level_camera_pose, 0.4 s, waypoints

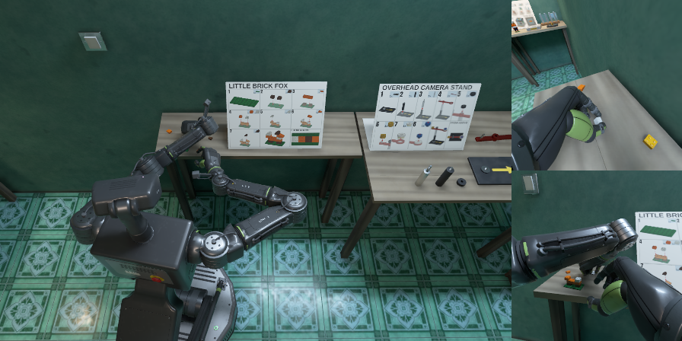R -244 1262 892, -61 64 46, 17 -46 87, 16, tips 15 25 124, 15 69 125, 6 44 74, -10 40 66, -22 39 60. L -287 1314 1090, 5 86 51, 100 0 -8, 4, tips 16 -32 124, 16 -58 125, 6 -44 72, -10 -40 64, -21 -39 58. Base. Camera 2108, 0 84 55, 100 0 0
R439815473439564546517454587016t500500500i500500500m500500500r500500500l500500500 L428828522505586551600500492004t500500500i500500500m500500500r500500500l500500500 B500500500

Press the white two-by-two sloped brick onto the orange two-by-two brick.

Rt500499500m500500499r500500499l501500499 L428828522511586549597500477001t500486496i502514495m500500496r500500495l501499496
